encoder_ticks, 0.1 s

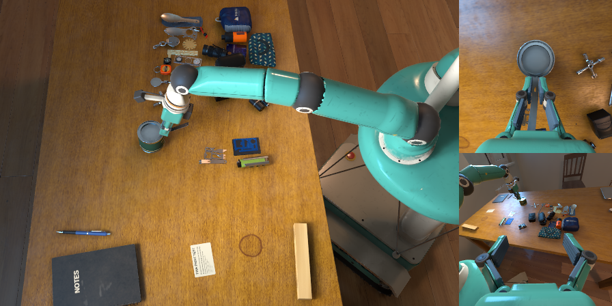R joints 0 5 129 79 45 57, 450 -53 284, 41 86 -31, 87 -47 -14, 96. L joints 32 52 38 160 -65 3, 587 597 88, 20 16 -97, 56 -83 -3, 11. Torso joints 444. Camera 49 1058 1239, 27 -40 -88, -76 -65 6
2052,2109,3520,2952,2564,2700,96,2416,2634,2480,3873,1306,2087,11,444

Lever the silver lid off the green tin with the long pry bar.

2051,2109,3520,2952,2563,2700,96,2417,2634,2486,3872,1311,2088,0,444
